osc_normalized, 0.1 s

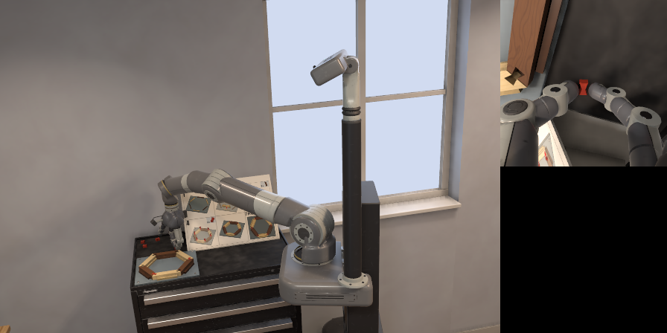R 680 -443 26, 2 -2 -100, 59 -80 3, 12, tips 0 -19 176, 30 125 157, 0 16 178, -30 125 156. Base. Camera 15 1476 1007, 15 -94 -30, -99 -13 -7

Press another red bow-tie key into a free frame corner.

[0.000, 0.000, 0.002, 0.000, 0.000, 0.000, 0.79, 0.000, 0.000, 0.000, 0.000, 0.000, 0.000, 0.000, 0.007, 0.000, 0.000, 0.000, 0.000, 0.000, 0.000, 0.000]
